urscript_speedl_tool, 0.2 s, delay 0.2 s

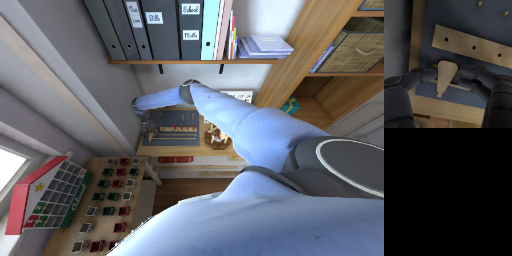R -360 952 634, 0 100 0, 98 0 19, 46, tips 0 -35 159, 15 33 160, -15 33 160. Base. Head -23 53. Camera 977, 0 80 60, 100 0 0

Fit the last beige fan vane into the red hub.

speedl(in_tool([0.000, 0.000, 0.000, 0.00, 0.00, 0.00]), a=5)
rq_move(188)
set_thumb([0.000, 0.010, 0.000])
set_index([0.000, -0.023, 0.000])
set_middle([0.000, -0.023, 0.000])
set_base([0.000, 0.000, 0.00])
set_head([0.00, 0.00])
